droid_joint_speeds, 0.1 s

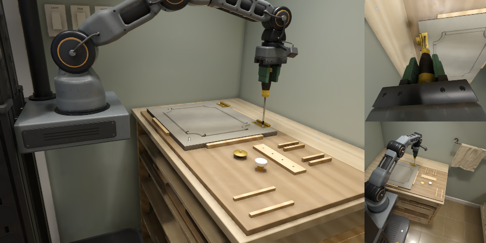R joints 10 53 53 0 74 75, 655 -103 204, -1 0 -100, -100 -10 1, 32. Torso joints 531. Base. Camera 50 -822 362, 36 87 -33, 93 -37 1

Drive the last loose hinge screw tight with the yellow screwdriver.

[0.00, -0.02, 0.04, 0.03, -0.05, 2.16, 0.99, 0.000, 0.000, 0.000, 0.00]
